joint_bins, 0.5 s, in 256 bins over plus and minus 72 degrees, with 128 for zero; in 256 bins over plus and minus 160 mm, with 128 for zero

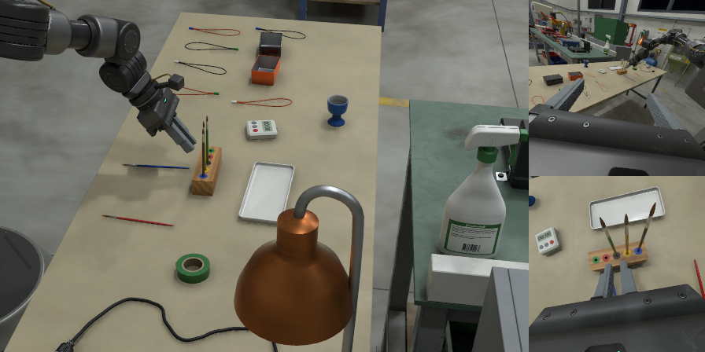R joints 18 106 -39 122 -50 -32 -25, 382 -652 85, 44 -42 -80, -69 -72 0, 14. L joints 58 42 -42 102 -46 33 -115, 531 97 260, -3 -100 -7, -100 3 -2, 110. Torso joints 671. Camera -372 -1872 1020, 50 64 -58, 79 -61 2

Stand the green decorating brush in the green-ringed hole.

127 125 129 122 129 129 123 31 128 128 128 128 128 128 128 255 128
